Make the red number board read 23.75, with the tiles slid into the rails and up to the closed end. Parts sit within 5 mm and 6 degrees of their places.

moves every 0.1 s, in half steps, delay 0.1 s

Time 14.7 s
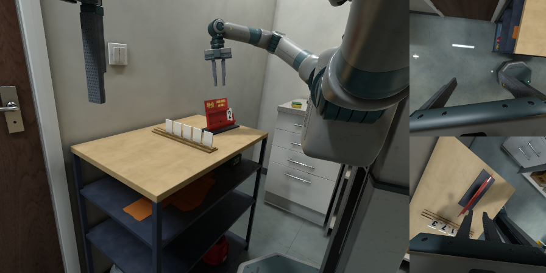C519 R517533538514599490598485488029e589475570 L454518317500600500537500593128e528464277

R354554422500416520500e362522443
R356562426501416518500e368530439
R357568430503414516500e373538433
R359574432505416516500e375544428
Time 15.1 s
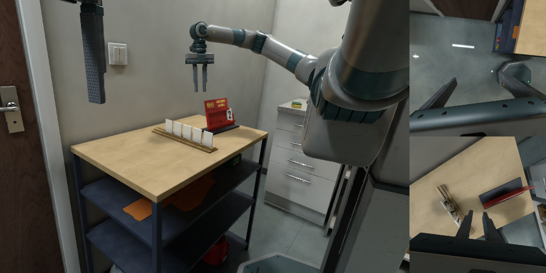C519 R493541524508600494594495535029e566477560 L454518317500600500537500593128e528464277

R361580435505420514500e382550422
R372582441505434512500
R390582451503454508500
R419576463504474506500
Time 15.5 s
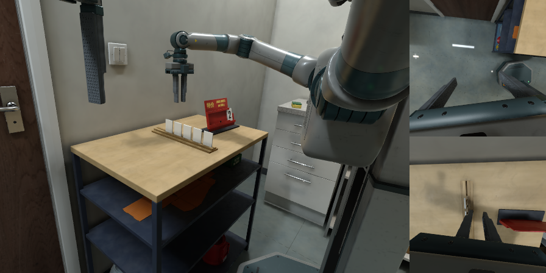C519 R470553513503600499569499572029e547484548 L454518317500600500537500593128e528464277

R451566480
R477552492502496504500
R492534499
R500520502
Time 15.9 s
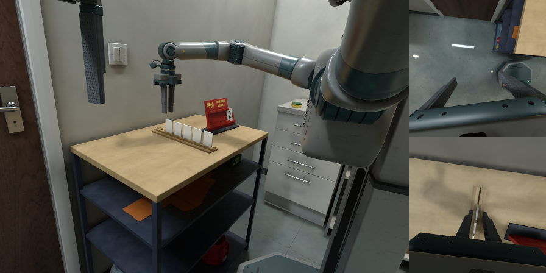C519 R459565508501600500560499580029e538491541 L454518317500600500537500593128e528464277

hold
hold
hold
hold
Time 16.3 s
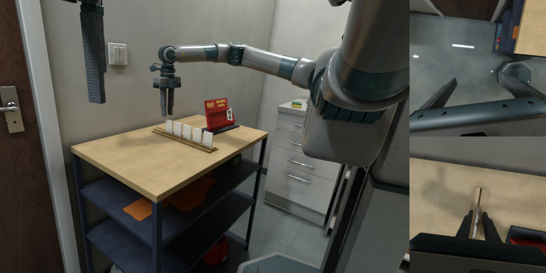C519 R459567508500600500560500580029e537493541 L454518317500600500537500593128e528464277

hold
hold
hold
R504498502
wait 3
R504512502
R504528502
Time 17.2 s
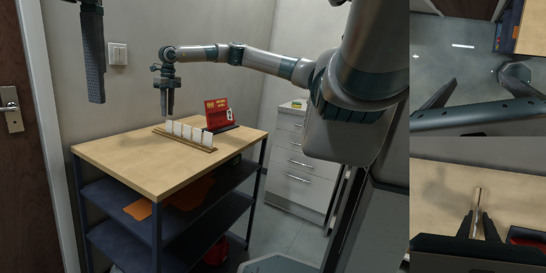C519 R459567508500600500560500580029e538493541 L454518317500600500537500593128e528464277

R504542502
R504546502
R502542502
R502534502
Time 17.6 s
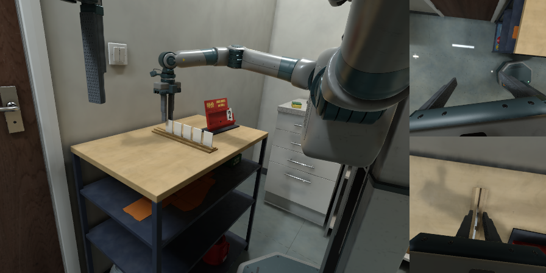C519 R459574508500600500560500580029e537496541 L454518317500600500537500593128e528464277

R502522500
hold
R502502500
hold
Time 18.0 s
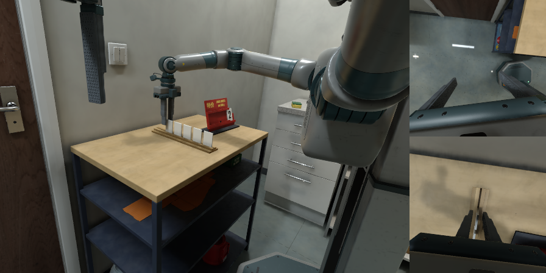C519 R459578508500600500560500580029e537499542 L454518317500600500537500593128e528464277

hold
R504498502500500500471
hold
hold
hold
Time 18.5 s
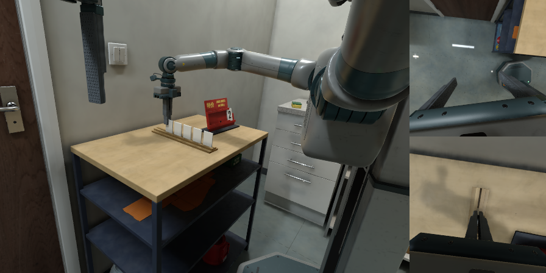C519 R459578508500600500560500580004e537499542 L454518317500600500537500593128e528464277

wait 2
R502486500
R502466500
R504436500500502500500
R508406501498506500500
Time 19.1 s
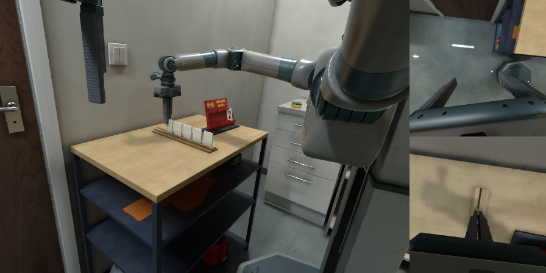C519 R459576508500600500560500580004e537498542 L454518317500600500537500593128e528464277

R520380502498516498500e514434497
R538360505496530496500e526422504 L504498500
R561356511496544494500e543420518
R589364517495554492500e560424533
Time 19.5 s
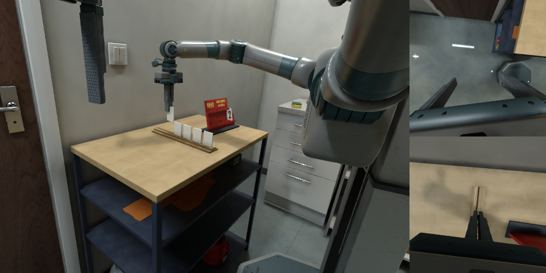C519 R461559508501600499566500575004e540488542 L454518317500600500537500593128e528464277

R614384525495560490500e578432549
R634406535495564490500
R649434546495564488500
R656458555497566486500
